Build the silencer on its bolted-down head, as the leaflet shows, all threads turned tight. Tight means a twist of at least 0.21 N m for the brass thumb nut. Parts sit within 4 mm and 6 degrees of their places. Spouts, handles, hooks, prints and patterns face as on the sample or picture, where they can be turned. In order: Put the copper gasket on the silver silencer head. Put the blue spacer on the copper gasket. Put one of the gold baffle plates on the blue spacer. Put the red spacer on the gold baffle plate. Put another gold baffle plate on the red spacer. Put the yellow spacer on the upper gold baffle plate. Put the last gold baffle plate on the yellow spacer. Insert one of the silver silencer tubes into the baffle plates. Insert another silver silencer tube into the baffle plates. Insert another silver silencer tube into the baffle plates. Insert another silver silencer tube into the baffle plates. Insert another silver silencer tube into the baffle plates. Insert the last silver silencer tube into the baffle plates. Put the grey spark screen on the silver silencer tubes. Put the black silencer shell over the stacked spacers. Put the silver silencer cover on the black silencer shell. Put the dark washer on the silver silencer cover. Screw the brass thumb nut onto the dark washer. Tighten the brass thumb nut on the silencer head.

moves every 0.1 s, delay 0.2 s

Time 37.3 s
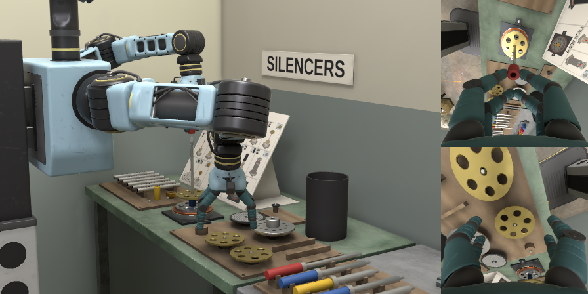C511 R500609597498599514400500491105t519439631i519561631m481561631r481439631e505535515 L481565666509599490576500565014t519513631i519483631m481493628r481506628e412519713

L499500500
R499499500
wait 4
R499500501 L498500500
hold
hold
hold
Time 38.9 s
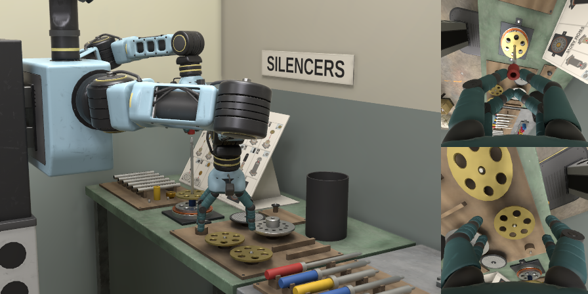C511 R500611597499599514400500491096t519443632i519555632m481555632r481445632e506535516 L481565667509599489576500565014t519513631i519483631m481493628r481506628e412519713

R499527500t500499500 L499515501497500498500
R499520500 L497516501493500494500
R499512500i500501500 L497517501489500490500
L496518502485500487500
L495518503482500485500
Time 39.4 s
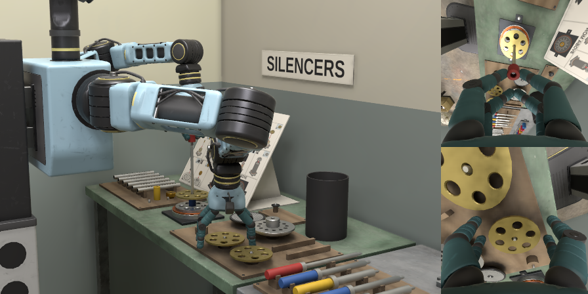C511 R500621597498599514400500491103t519440631i519560631m481560631r481440631e507539518 L481572667514598483576500565014t519513631i519483631m481493628r481506628e408524716

L495519504481500484500
L495519503481500484500
L495522503482500485500
L495527503484500487500
L496537502489500490500e476517501
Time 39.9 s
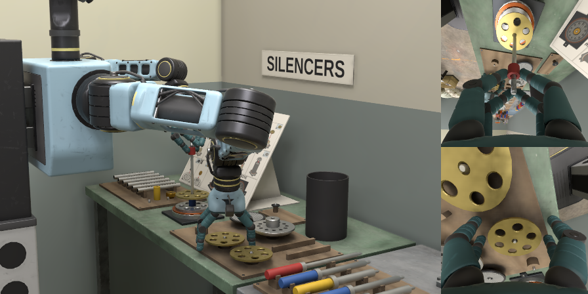C511 R500621597499599514400500491104t519440631i519560631m481560631r481440631e507539518 L480581668535583457576500564014t519514631i519483631m481493628r481506628e391534720

Re501497502 L496546501493500494500e488514500
L497550500
L498548500
L498539499
L498528500
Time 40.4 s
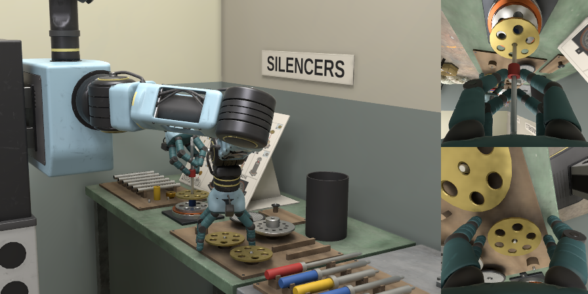C511 R500621597499599514400500491104t519440631i519560631m481560631r481440631e507538518 L480597668541577450577501564014t519514631i519484631m481493628r481506628e386541720

L498517499
L498509499
hold
hold
L498501500500500500500
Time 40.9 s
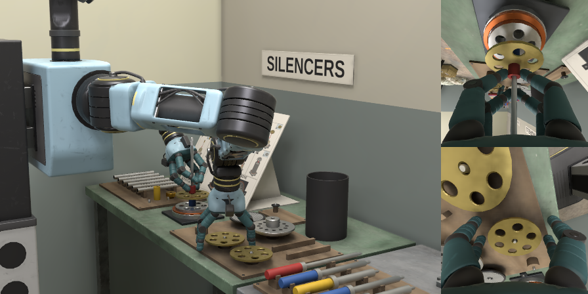C511 R500621597499599514400500491104t519440631i519560631m481560631r481440631e507538518 L480604668541577451577500564014t519514631i519484631m481493628r481506628e387544720

hold
hold
hold
R499500500t500512500i500488500m500488500r500513500 Lt500495499i500507498m500502499r500498499
Lt501500500i500501500m500501500r500501500
R499501499t500512500i500488500m500488500r500512500 Lt500502500i500498500m500498500r500502500
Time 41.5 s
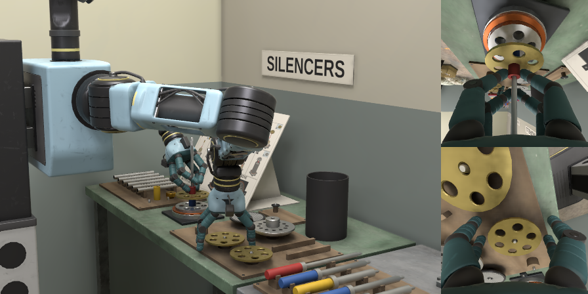C511 R500621597499599514400500491093t519446631i519555631m481555631r481445631e507538518 L480605668542576451576500564015t518515632i519484631m481493628r481506628e387544720

Rt500499501i500499501m500498501r500502501 Lt500504499i500496500m500495500r500504500
R499500499t500500501i500497502m500493502r500508502 Lt500509499i500490499m500488501r500512501
Rt500504501i500492502m500487502r500514502 Lm500487502r500513502
Ri500490501m500486502 L499497500t500505500i500496500m500489502r500512502
Rm500487501 L497494502m500493501
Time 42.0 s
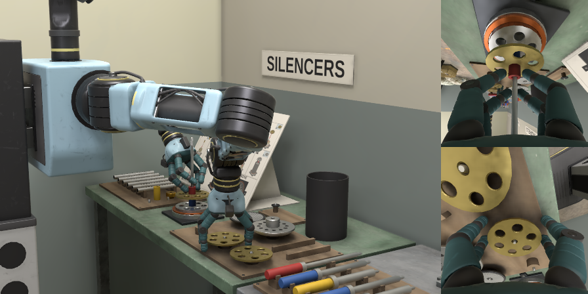C511 R500621597499599514400500491080t519451632i519547633m481552632r481448631e507539518 L479605668541577451576500564031t519523631i519476631m481484629r481516629e387544720

L492485508m500495501r500505501
L487477514
L481469521501499500500
L477466526501497501500
R499497500 L472471533503490503500
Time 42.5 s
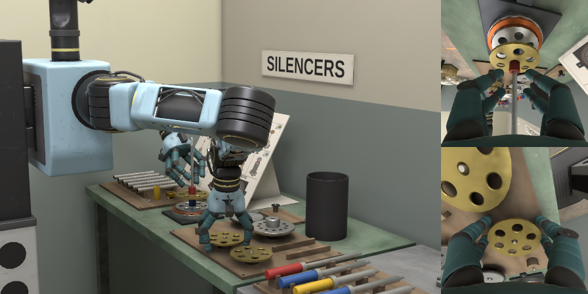C511 R500621597499599514400500491068t519456632i519540633m481552632r481448631e507539518 L476599672542577451576500565033t519524631i519476631m481476631r481523631e381541720

R499493500 L469480540505483506500
R498482504 L465492548507474509500
R496471509500502499500 L462501553508468512500
R491461523500505499500 L463508554508465513500
R486455537501508500500 L466513550507467513500
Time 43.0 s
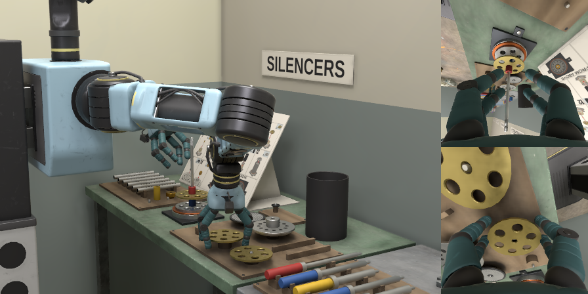C511 R499615599499599514400500492068t519456632i519540633m481552632r481448631e507537518 L462592692545584471553501585033t519524631i519476631m481476631r481524631e363538716

R482452549501511500500e517479547 L475518538505474510500
R480451556501512500500e516476557 L483521525503483507500
R478450560501513500500e512474564 L491518513502491504500
R477450560501513500500e507475563 L496512505
R477450560502514500500e500475565 L498506501
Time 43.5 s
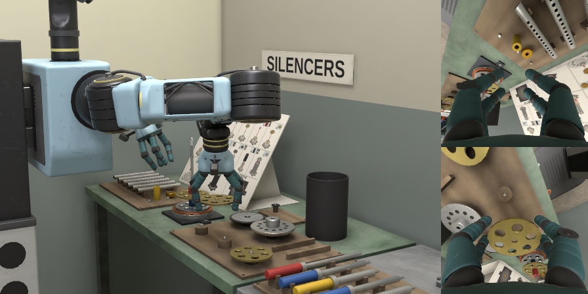C511 R493598617502599514400501506068t519456632i519540633m481552632r481448631e513529537 L454598705541590488527500596033t519524631i519476631m481476631r481524631e355537713

R477450560502514500500
R477450561502513500500
R477451560502513500500
R478457559502512500500
R479465556502510500500
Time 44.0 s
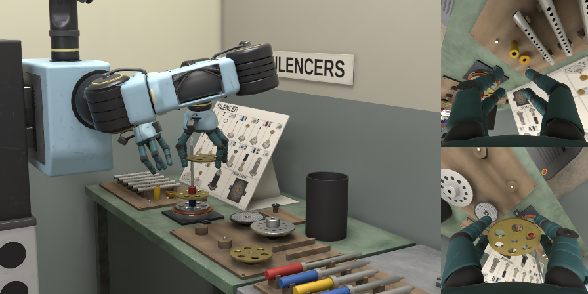C511 R483576645505599515404501528068t519456632i519540633m481552632r481448631e511519564 L454600705541591489526500597033t519524631i519476631m481476631r481524631e356537713

R482480551502507500500
R485494543502504500500
R490503530
R494505518
hold
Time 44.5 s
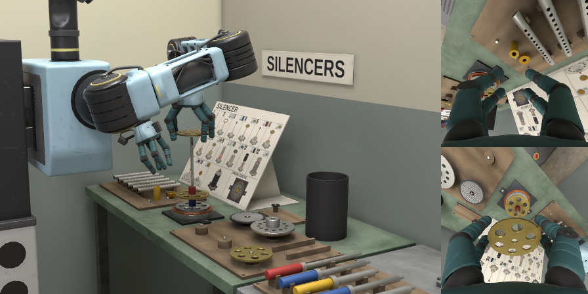C511 R476570664506599515407500536068t519456632i519540633m481552632r481448631e502515584 L454600706541591489526500597033t519524631i519476631m481476631r481524631e356537713

hold
R500500499
hold
hold
hold
hold
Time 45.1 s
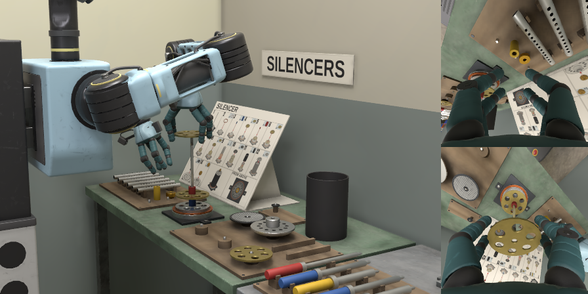C511 R476571666506599516406500535068t519456632i519540633m481552632r481448631e501516585 L454600705541591489526500597033t519524631i519476631m481476631r481524631e356537713

L500499498
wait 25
R500500498 L500501498500500499500t500499500i500502500m500501500r500499500
R500501498 L499504498499500497500t500495499i500507498m500507498r500493498
R500505498499500500500 L498510498498500493500t500499500i500501500m500501500r500499500
R500510498 L497517499497500489500t500499500
R499517498501500499500 L496524499496500485500
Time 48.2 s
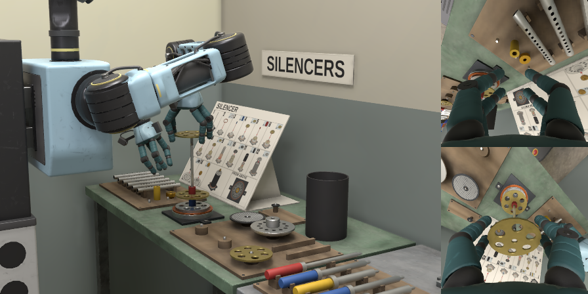C511 R476571666506599516406500535068t519456632i519540633m481552632r481448631e501516585 L454601705542590489526500597027t519522631i519479631m481479630r481521630e355537712

R499523498506500498500 L496528500496500483500i500499500
R500532497511501496500 L496526500497500485500
R500538497516501494500 L497522500498499489500
R500545497516500494500 L498515499
R499549497514500495500 L499509499
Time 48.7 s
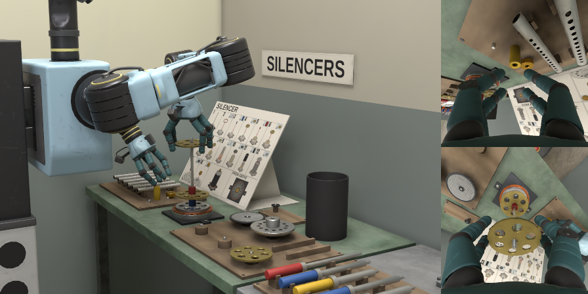C511 R476580666509597522407500536068t519456632i519540633m481552632r481448631e503520583 L453611705559579484526500597028t519522631i519478631m481478631r481522631e350537710

R499552498e503519502
R499551498
R499543498502499499500
R499532498
R499519498
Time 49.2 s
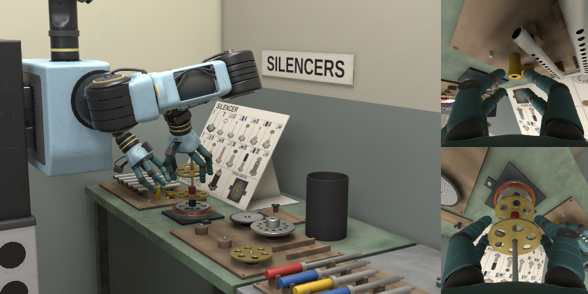C511 R476601666514592536407500536068t519456632i519540633m481552632r481448631e505528583 L453614705562577484525500597028t519522631i519478631m481478631r481522631e350537710

R500509498
hold
hold
hold
hold
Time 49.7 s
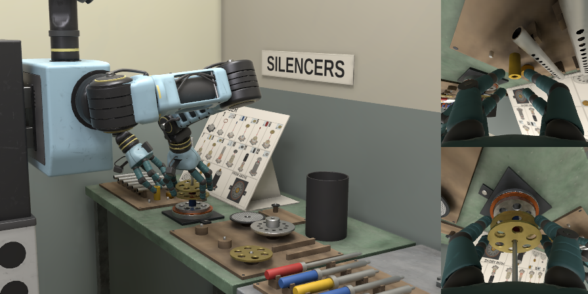C511 R476608666514592537406500535068t519456632i519540633m481552632r481448631e505530584 L453614705562577484525500597028t519522631i519478631m481478631r481522631e350537710

hold
hold
R500500498
hold
hold
hold
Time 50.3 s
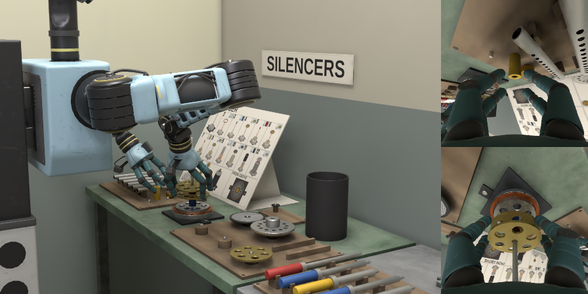C511 R476608666514592537406500535068t519456632i519540633m481552632r481448631e505530583 L453614705562577484525500597028t519522631i519478631m481478631r481522631e350537710

hold
hold
hold
hold
hold
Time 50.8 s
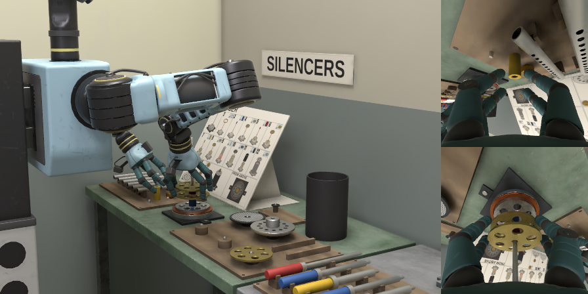C511 R476608666514592537406500535068t519456632i519540633m481552631r481448631e505530583 L453614705562577484525500597028t519522631i519478631m481478631r481522631e350537710

hold
hold
hold
hold
hold
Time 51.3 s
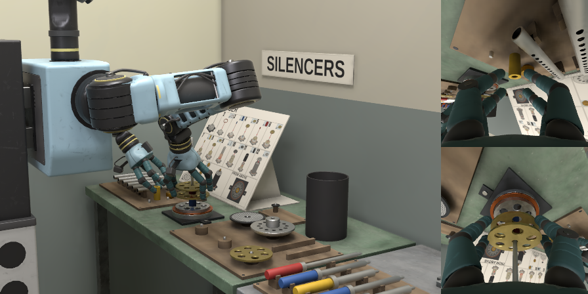C511 R476608666514592537406500535068t519456632i519540633m481552631r481448631e505530583 L453614705562577484525500597028t519522631i519478631m481478631r481522631e350537710

hold
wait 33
L500500499t500495500i500504500m500505500r500495500
Rt500495500i500506500m500493501r500507501 L500501499
Rt500488500i500515500m500502501r500497501 Lt500495500i500504500
Rt500484499i500520498m500508500r500491500 L499500498t500495500i500504500m500505500r500495500
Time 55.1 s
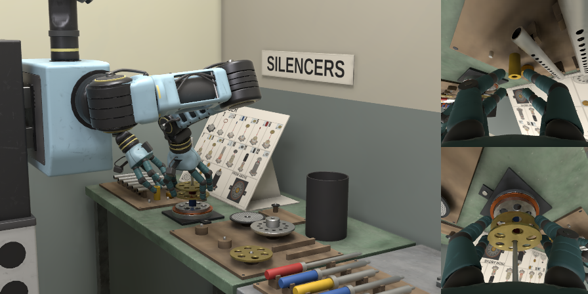C511 R476608666514592537406500535073t519453632i519543633m481553631r481448631e505530583 L453614705562577484525500597021t519518631i519480631m481481631r481519631e350537710

Rm500508500r500490500 Lt500495500i500504500m500504500r500495500
Rm500507499r500493499 Lt500498500i500504500m500504500
Rm500503499r500497499 Lt500501500i500499500m500505500r500495500
Lr500496500
Lt500496499i500504499m500502499r500498499
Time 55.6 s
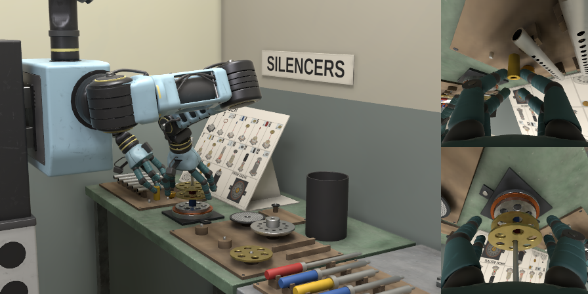C511 R476608665514592537406500535105t519439631i519560631m481561631r481439631e505530583 L453614705562577484525500597017t519516631i519482631m481486631r481513631e350537710

R500499499 Lt500493498i500510497m500505497r500494497
R500496498 Lt500490497i500514496m500509496r500491496
R499492497 L500499499t500492497
R497483492 L500497499t500492497
R494476485 L500493499
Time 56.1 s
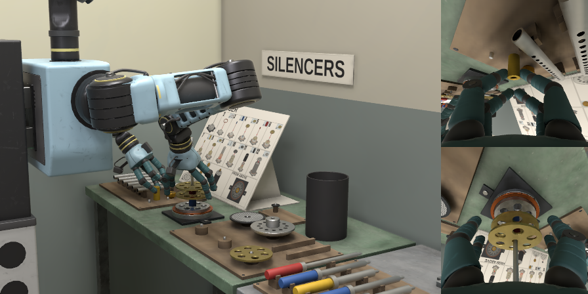C511 R476607665514592537406500535105t519439631i519561631m481561631r481439631e506530583 L453614705562577484525500597015t519514631i519483631m481493628r481506628e350537710

R490473473 L502482498500501500500i500513495
R488475462e508481476 L506470497e495501497
R494481454499500501500e510482468 L516457495500503500500
R505486451498500501500 L527447493500505500500
R525492450496499502500 L537441491500507499500
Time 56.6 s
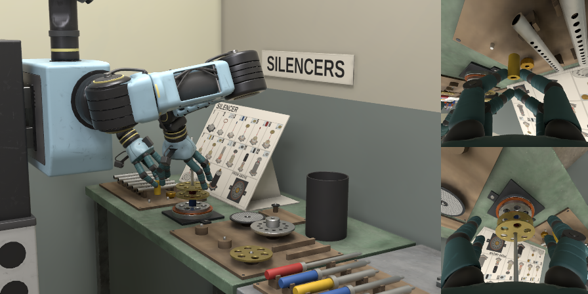C511 R473597655514592537406500535105t519439631i519561631m481561631r481439631e508523575 L454606705562577483527500596014t519514631i519483631m481493628r481506628e349537709

R543497451495498502500 L543439491500507499500
R556501451494498502500 L546437490500507499500
R561502451494498502500e504502434 L545437489500508500500
R561503451494498502500e499503436 L541439484500509500500
R559503450494498502500e495505439 L533442477500509500500
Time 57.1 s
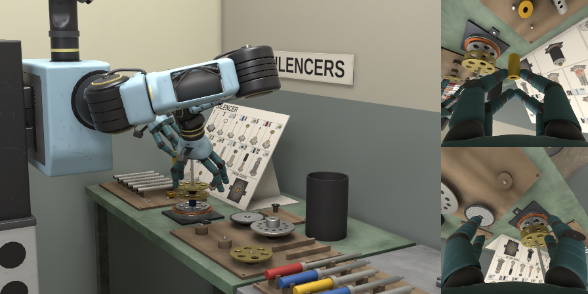C511 R489596635511594532406500533105t519439631i519561631m481561631r481439631e513522550 L471582702560577477536500593014t519514631i519484631m481493628r481506628e362537716

R550504444494498502500e490506441 L520448463500510499500
R539505438494498502500e486510439 L506455450500511499500
R525507430493497502500e480513438 L496462440500512499500
R514508425493497501500e473516435 L492470437500512499500
R508509423493498501500e466519436 L497483444500510500500
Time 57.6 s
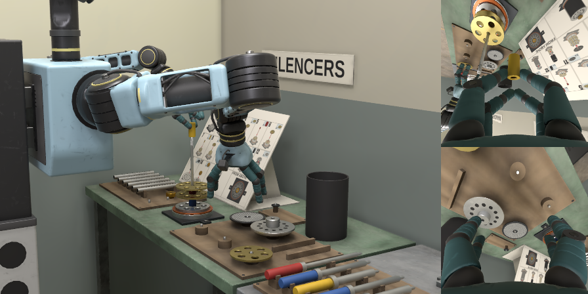C511 R509598609507597524404500529105t519439631i519561631m481561631r481439631e509525524 L479560684555577468551500586014t519514631i519484631m481493628r481506628e375533719

R506510422494498501500e458523437 L503494455e521491502
R505511425494498502500 L506502470
R505513431494498502500 L505504482499502500500
R503518446495498502500
R501522463496499501500
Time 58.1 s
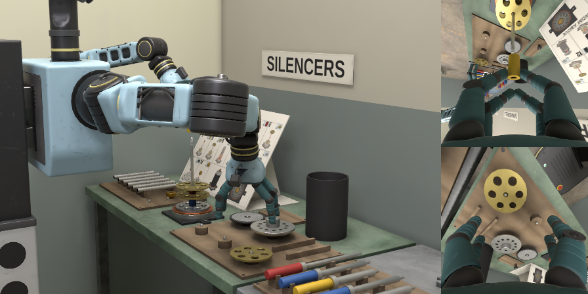C511 R512602581505598518404500527105t519439631i519561631m481561631r481439631e492535498 L480558669553577464557500582014t519514631i519484631m481493628r481506628e382530720

R500519480
R500513491498500500500
R500507497
R499503499
hold
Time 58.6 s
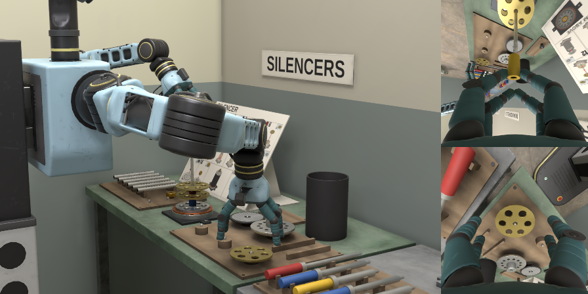C511 R513609572503599514403500526105t519439631i519561631m481561631r481439631e485538493 L480558668552577463557501582014t519514631i519484631m481493628r481506628e383530720

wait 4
L499500500
R499500501 L499500501
hold
hold
hold
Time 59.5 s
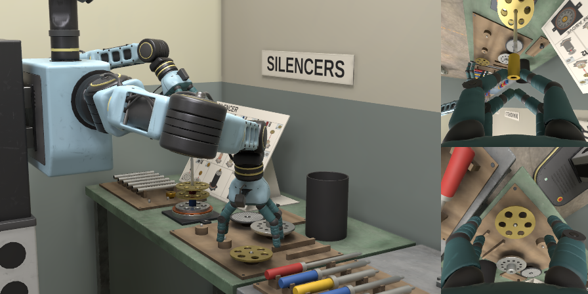C511 R513609572504599514403500526105t519439631i519561631m481561631r481439631e486538493 L480558668552577463557501582014t519514631i519484631m481493628r481506628e383530720

hold
R498501500t500502500i500496501m500495501r500505501 L498500500
R498505500t500506501i500490502m500489502r500510502 L498501500
R498515500t500501500i500497501m500496501r500504501 L498505500
R499524500t500499499i500502499m500502499r500498499 L499509501
R499529500t500497499r500495499 L499516501
R499528500i500504499m500504499 L499523500
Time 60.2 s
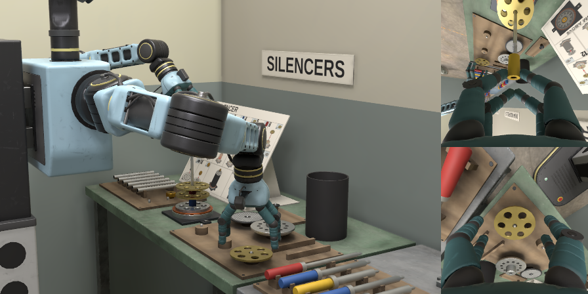C511 R513612572504599514403500526097t519442632i519555632m481555632r481445632e487538494 L480559669552577463557501582014t519514631i519484631m481493628r481506628e382530720

R499520500 L498533500
R499511500 L498543500
L498551500
R499501500 L498555499
L498552499
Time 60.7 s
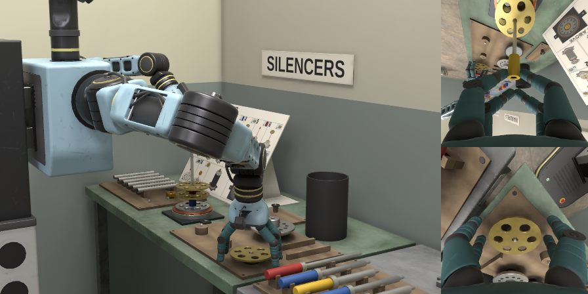C511 R513621572503599514403500526104t519440631i519560631m481560631r481440631e489538496 L480572669552577463557501582014t519514631i519484631m481493628r481506628e381535720

L498547499
L498536500501499500500e503508500
L498525500e503504500
L498514500
L499507500
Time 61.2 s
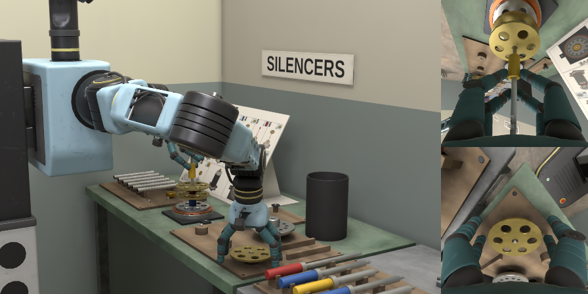C511 R513621572504599514403500526104t519440631i519560631m481560631r481440631e489538496 L480591669552577463557500582014t519514631i519484631m481493628r481506628e382540720

L499503500500500500500
hold
hold
hold
R499500500t500512500i500488500m500488500r500511500 Lt500496499i500507498m500502499r500498499
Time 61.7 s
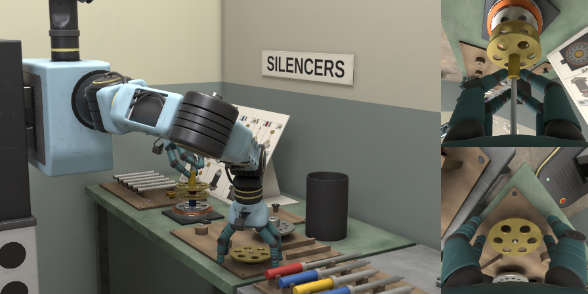C511 R513621572504599514403500526104t519440631i519560631m481560631r481440631e489538496 L480594669553577463557500582014t519514631i519484631m481493628r481506628e382540720

R499501500 Lt500501500i500501500m500499500r500499500
Rt500512500i500489500m500488500r500511500 Lt500502500i500498500m500498500r500502500
R499500499t500499500i500501500m500499500r500500501 Lt500504500i500496500m500496500r500504500
Rt500500501i500497502m500493502r500506502 Lt500509500i500490500m500488501r500513501
Rt500503501i500492502m500488502r500512502 L499499500m500487502r500514502
Rt500506501i500490502m500486502r500514502 L497497501t500505500i500496500m500489502r500512502
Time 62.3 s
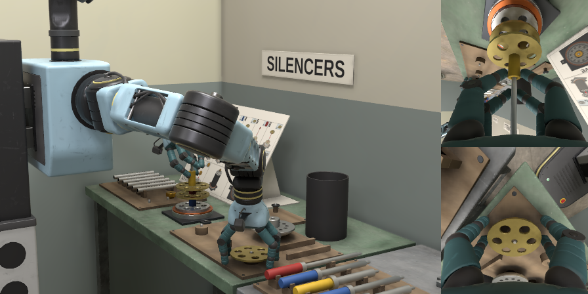C511 R513621572504599514403500526084t519451631i519551631m481553631r481446631e490538496 L480594669553577463557500582021t519518631i519481631m481490629r481509629e382540720

R499500500 L495494502m500493501r500508501
Ri500496500 L488485507m500496501
L482475512
L476467517500500501500
L475465520499499503500m500499500
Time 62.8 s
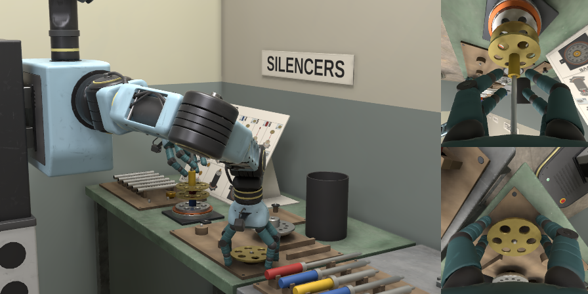C511 R513621572503599514403500526069t519456632i519541633m481552631r481447632e489538496 L478592670553577463557500582033t519524631i519475632m481477631r481523631e378539720

R499497500 L478474523498496508500
R499493500 L483486527496492514500
R498484504r500513501 L488498530495489520500
R496474510500499500500 L492506532494486524500
R491466524500497499500 L494511532495485526500
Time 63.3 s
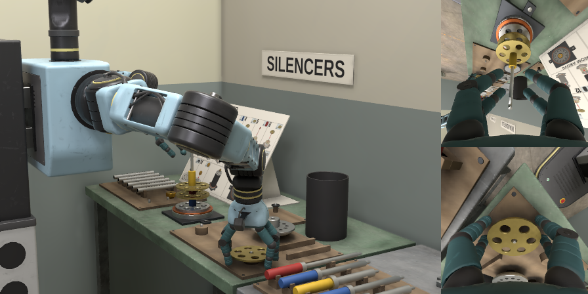C511 R513620572503599514403500526069t519456632i519540633m481552632r481447632e489538496 L469581679547581464552508585033t519524631i519475632m481476631r481524631e370536718

R485462538500496500500 L495513532496484527500
R480461552500494500500 L495514533498483527500
R477462560501494500500e540482547 L495514533499482527500e528496504
R476462564501493500500 L494514533500482527500e529494502
R475463565502493500500 L494514533501482526500
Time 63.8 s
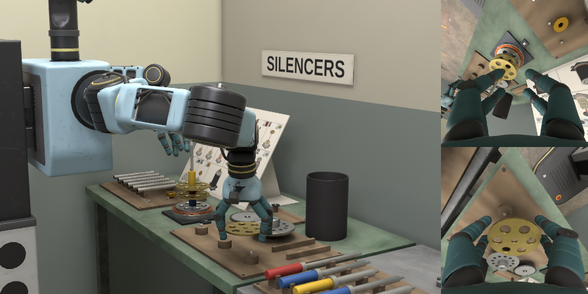C511 R508606585503599514402500521069t519456632i519540633m481552632r481447632e499533506 L467586693523591466525528593033t519524631i519475632m481476631r481524631e379536720

R474462565502493500500 L494514532502482526500
R474462565502493500500 L495514532503482526500
R475462565502493500500 L495514532505482526500
R475462566502493500500e510476569 L495514532506482526500
R475462565502494501500e504478568 L495515532507482525500
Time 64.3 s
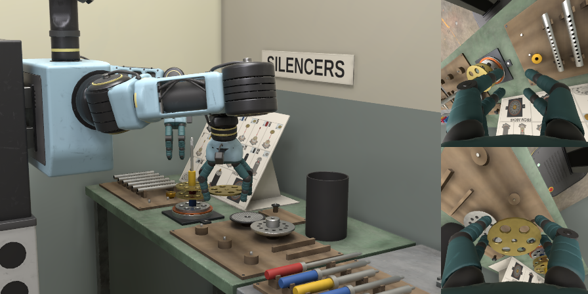C511 R498591612503599515401501512069t519456632i519540633m481552632r481447632e511524532 L464592707496595469489530595033t519524631i519475632m481476631r481524631e391535720

R475462565502494500500e498479567 L495515532508483525500
R475462565502494500500e492481566 L495516530509484524500
R475463565502493500500 L496518527509485522500
R476467564502494500500 L497521520508489516500
R476474560502495501500 L498523513506493511500
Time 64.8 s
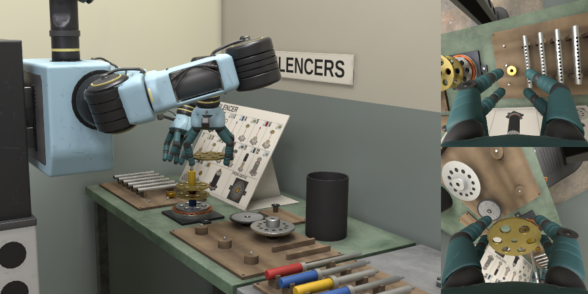C511 R488576639501599515400501503069t519456632i519540633m481552632r481447632e510515560 L462599720469591474458512590033t519524631i519475632m481476631r481524631e407536717

R479487553 L498520506
R483498544502498500500 L499514502502498502500
R488504530
R493504518
R498502508
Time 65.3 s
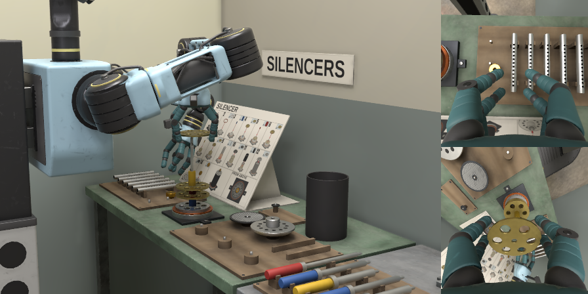C511 R479569662499599516400500497069t519456632i519540633m481552632r481447632e503514581 L461607726459588476450501586033t519524631i519475632m481476631r481524631e412539715

hold
R500500500 L499499498
hold
hold
hold
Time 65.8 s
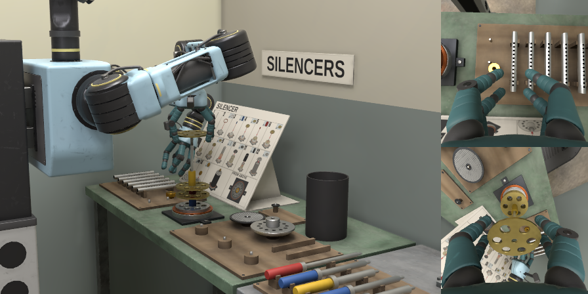C511 R478571666500599517400500496069t519456632i519540633m481552632r481447632e502515583 L461607725460588476449500586033t519524631i519475632m481476631r481524631e412539715

hold
hold
L500498497
hold
hold
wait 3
